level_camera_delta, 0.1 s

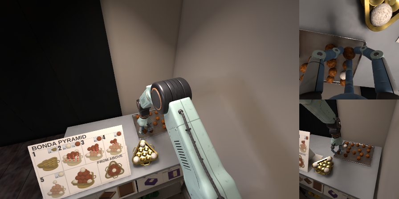R -36 679 540, 0 100 0, -100 0 1, 28, tips 0 -23 146, 19 11 146, -19 11 146. Base. Camera 739, 0 59 81, 100 0 0

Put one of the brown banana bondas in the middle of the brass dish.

R516480465500500500485t500505498i494496498m507496497 B500500500
